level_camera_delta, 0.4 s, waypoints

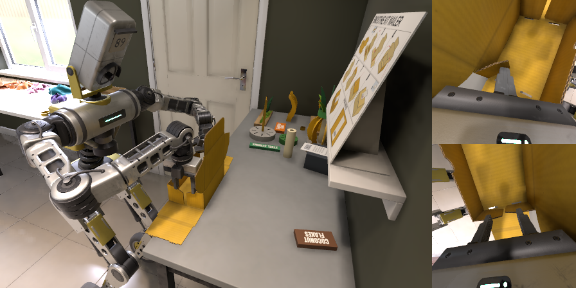R -93 506 644, 2 99 11, 94 2 -34, 52. L -6 542 816, 17 73 -67, -95 31 9, 0. Base. Camera 1407, 1 47 88, 100 -2 0

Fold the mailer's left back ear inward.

R500509500500500501501 L487458539500500500501 B500500500
